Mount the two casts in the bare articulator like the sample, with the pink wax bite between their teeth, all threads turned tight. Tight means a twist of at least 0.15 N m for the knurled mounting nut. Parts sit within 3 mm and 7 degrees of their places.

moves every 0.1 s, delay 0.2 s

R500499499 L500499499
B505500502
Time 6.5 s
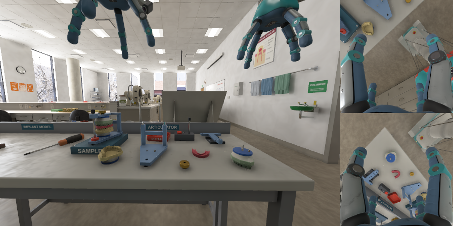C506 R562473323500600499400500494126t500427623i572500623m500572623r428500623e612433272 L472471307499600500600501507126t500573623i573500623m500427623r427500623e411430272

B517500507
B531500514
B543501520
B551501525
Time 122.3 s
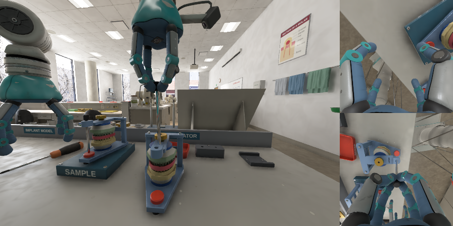C506 R496494301500600500423500436008t500492622i509500622m500513622r488500623e566433287 L429520308500600500490500599096t500555623i554500623m500446623r445500623e377448261

R500498499i478502485m499477485r524502483
Ri478502485m499477485r524502483
Ri478502485m499477485r524502484
Ri478502485m499477485r524502484
R500502499i478502485m499477485r524502484
R499507499i478502485m499477485r524502484
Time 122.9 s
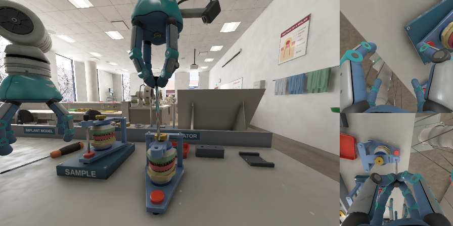C506 R495492301500600500423500436008t500492622i509500623m500513622r489500623e566432287 L429520308500600500490500599096t500555623i554500623m500446623r445500623e377448261

R498509500i478502485m499477485r524502484
R498507500i478502485m499477485r524502484
R498503500i478502485m499477485r524502483
R498501499i478502485m499477485r524502483
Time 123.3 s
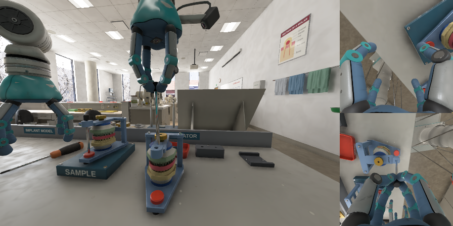C506 R495495301500600500423500436008t500492622i509500623m500513622r488500623e566433288 L429520308500600500490500599096t500555623i554500623m500446623r445500623e377448261

R498499498i478502485m499477485r524502483
R500498497i478502485m499477485r524502484
R501498496i478502485m499477485r524502484
R502499497i478502485m499477485r524502484
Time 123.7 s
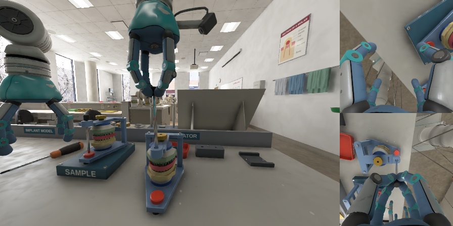C506 R494496301500600500423500436008t500492622i509500623m500513622r489500623e565434288 L429520308500600500490500599096t500555623i554500623m500446623r445500623e377448261

R503499498i478502485m499477485r524502484
R504499499i478502485m499477485r524502484
R503499500i478502485m499477485r524502484
R502499501i478502485m498477485r524502484
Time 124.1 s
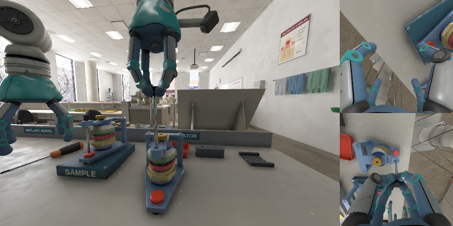C506 R495496300500600500423500436008t500492622i509500623m500513622r489500623e566433288 L429520308500600500490500599096t500555623i554500623m500446623r445500623e377448261

R501499502i478502485m498477485r524502484
R500499502i478502485m498477485r524502483
R499499502i478502485m498477485r524502483
R498498501i478502485m498477485r524502483
